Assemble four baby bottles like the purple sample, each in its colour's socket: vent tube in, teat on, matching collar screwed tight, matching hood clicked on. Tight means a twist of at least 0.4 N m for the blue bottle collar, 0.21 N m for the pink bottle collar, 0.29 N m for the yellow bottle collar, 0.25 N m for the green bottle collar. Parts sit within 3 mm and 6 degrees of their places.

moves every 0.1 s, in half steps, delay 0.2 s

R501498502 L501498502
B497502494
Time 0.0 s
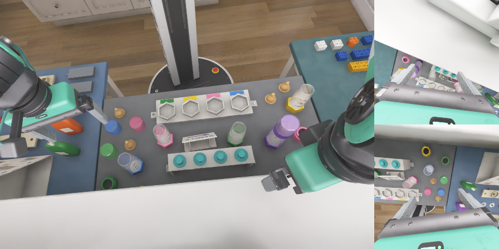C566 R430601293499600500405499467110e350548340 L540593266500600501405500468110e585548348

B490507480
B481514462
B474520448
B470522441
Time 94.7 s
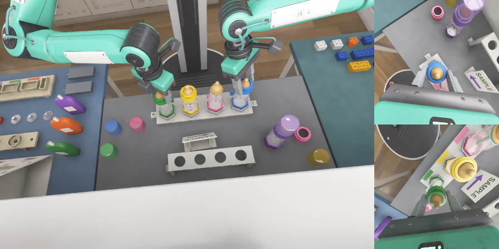C566 R467638333499600500576501435051e382598362 L534637339524595480436500423051e612570363

R502500500499558498514
R502498500499528498500
R502496500500510500500
R500496500500502500500
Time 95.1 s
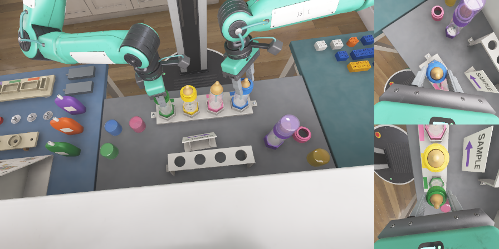C566 R467638334500600500520500402064e385605367 L534637339524595480436500423051e612571363

hold
hold
hold
R500498502500468500500 L501500502500500500517
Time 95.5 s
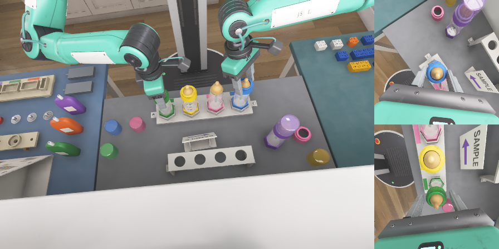C566 R468638333500600500516500401065e385605367 L534637339524595480436500423051e612571363

R500498502500432500500 L501498502
R501498502498408500500
R501500502498394500500 L500496502500498502500
R500498502500388500500 L500496502503488505500
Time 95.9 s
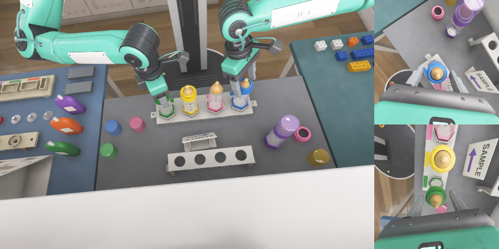C566 R468638333500600500546500411065e383603365 L534637339525595480436501423068e612571363

R500498502500388500500 L499498504506476510500e505502505
R500498502500388500500 L501500504508458517500
R500498502500386500500 L499500504511442523500
R500498502500386500500 L499502504510432527500
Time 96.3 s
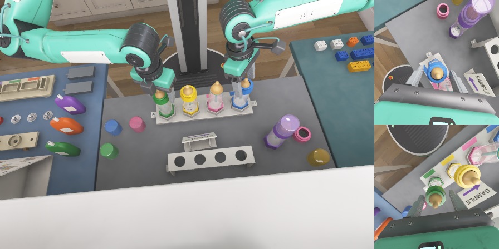C566 R468638333500600500596500474065e380594360 L534637340522597486446500416068e613571364

R500500502500388500500 L497500503507432529500e526520535
R500498502500388498500 L498500501504444524500
R500498502500388498500 L498498500500460516500
R500498502500388500500 L498498501499480510500
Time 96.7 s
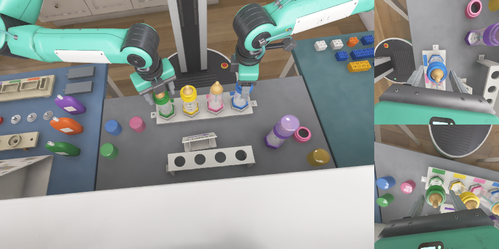C566 R468638333499600500589500545065e378587355 L534637340508600499486500401068e617575371

R500498502498386500500 L500498502499494504477
R500498502500386500500
R500498502500388500500
R500498500500388498500
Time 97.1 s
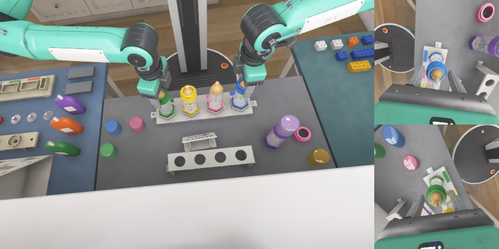C566 R468638333500600500516500599065e377580351 L534637340500600500505500400053e620577374

R500498502500388500500
R500500502500388500500
R500500502500392500500 L500500502500500500504
R500498502500416500500
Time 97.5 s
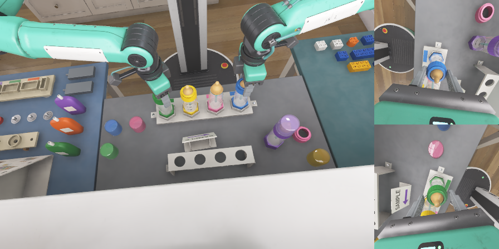C566 R468638333500600500438500578065e377573348 L534637340500600500505500400052e620577374

R500498502500446500478
R500498502500474500500
R500498502500490500500
hold
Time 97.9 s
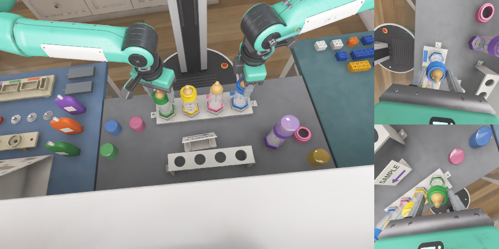C566 R468638333500600500406500535052e378569346 L534637340500600500505500400052e620577374

hold
R500498502500500500492
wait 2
R500500502500534500500 L500500502500534500500
R500502502500572500500 L500500502500572500500e501480488
R500502502500596500500e500522508 L498500501500600500500
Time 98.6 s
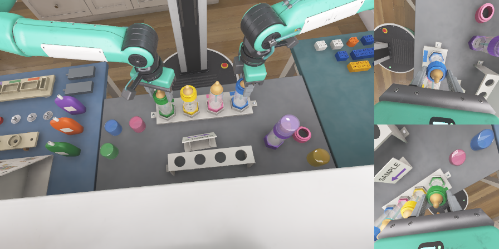C566 R468638334500600500405500533050e378569346 L534637340500600500505500400052e620577374

R500502502500610500500 L498500501500614500500
R500502502500618500500 L500500502500618500500
R501502502500618498500 L500500502500620500500e500470485
R501502502500618498500 L500500502498622500500
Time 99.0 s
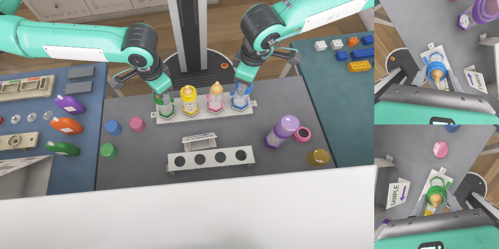C566 R468638333500600500435500576050e377573348 L533637340500600500451500413052e620572372

R501502502502618499500 L500500502498622500500
R503502503502618499500 L500500502500620500500e496470484
R503502505500618498500 L500500502500620500500
R503502505500618498500 L498500501498622500500
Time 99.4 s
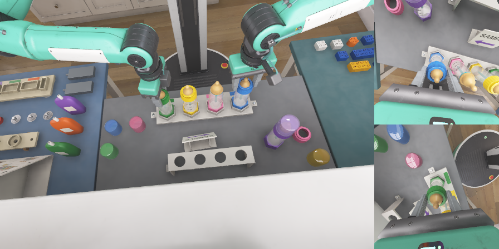C566 R467638333499600500527500596050e377580351 L533638340500600500400500494052e621566369

R503502503501618496500 L498500501498622500500e494472484
R505502503501620496500 L500500502498622500500
R505502503501620496500 L500500502498620500500
R505502503501618496500 L500500502498620500500e493476488
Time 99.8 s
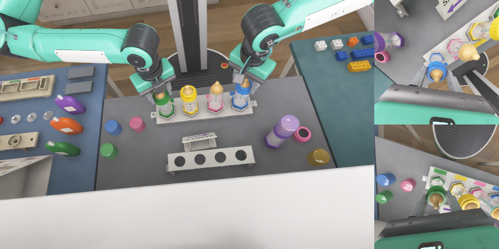C566 R467638333498600500591501541050e379587355 L533638340500600500433500574052e620560366

R506500501499618496500 L500500500498622500500
R506500501499618496500 L500500500498622500500
R506500501499614496500 L500500500498622500500e491470485
R506500501499588496500e509528521 L500500500498620500500
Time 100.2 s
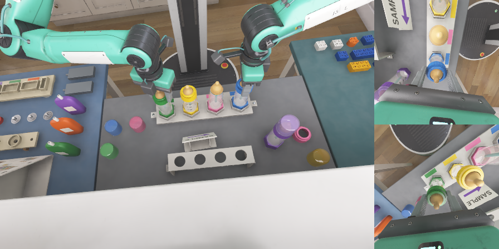C566 R467639334498600500590502457050e381596360 L533638340500600501516499599052e619554364

R504500499497560495500 L498500500498620501500
R504500499497534495500 L498500500498622501500
L498500500498622501500
L498500500498622501500e492472490
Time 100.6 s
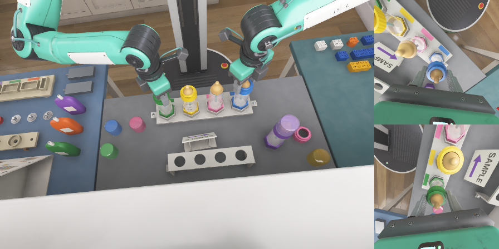C566 R467639334499600500550501413051e383601364 L534638340501600502587498550052e617548361

R502500500 L498500500497620503500
L496500499500620502500
L496500501500616502500
L498500501500590502500
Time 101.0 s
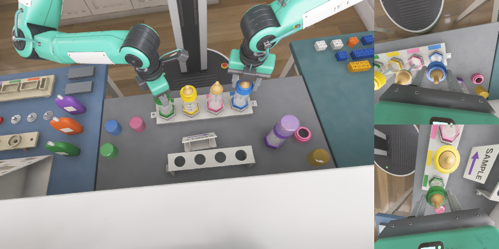C566 R467639334500600500546500411051e383602365 L534638340501600500593499463052e615542359

L497500503500558502513
L497498503500528502500e499490498
L500496502
hold
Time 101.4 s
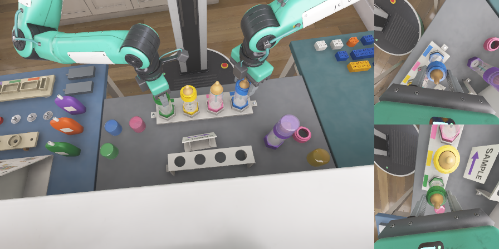C566 R467639334500600500546500411051e383602365 L534638340501600500554499416052e614539357

hold
hold
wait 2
R502500500500510500514 L500498502500468500500
L500498502500434500500
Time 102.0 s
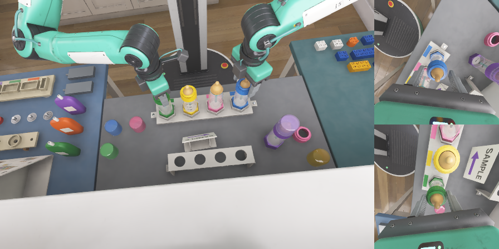C566 R467639334500600500546500411051e383602365 L533638340500600500548500412065e613538357

L501500502500408500500
R500494502 L501500502500394500500e510524509
R500476502e496482484 L500498502500388502500
R500456502500498500500e490460465 L500498502500386502500e506520508
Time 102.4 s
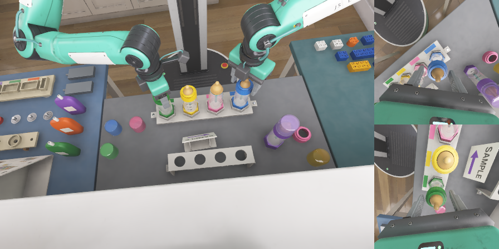C566 R468639333500600500543500410065e383602365 L533638340500600500579500439065e615541358

R498426500500484500500e483428444 L500500502500386500500
R491406496500466500500e475400436 L500498500500386500500
R469428482500436500500e461406459 L500498502500386500500
R451468467500412500500e451432490 L501500504502388500500
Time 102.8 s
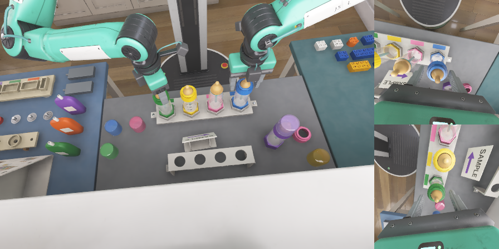C566 R468630333500600500546500411065e381594359 L533638340500600500598500518065e617546360

R440504460500402500500 L500498502500388500500
R440524458500400500500 L500498502500386502500
R444532459500398500500 L500500502500386502500e504522509
R446532462500398500500 L500500502500386500500
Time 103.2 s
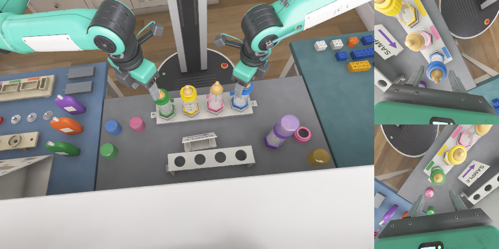C566 R459622327500600500587500451065e371578355 L534638340500600500553499585065e618551362

R447530464500400500500 L500498502500388500500
R447530464498400500500 L501500502500388500500
R449530464498398500500 L502500500500386502500e503526511
R449530464500398500500 L500498502500386502500
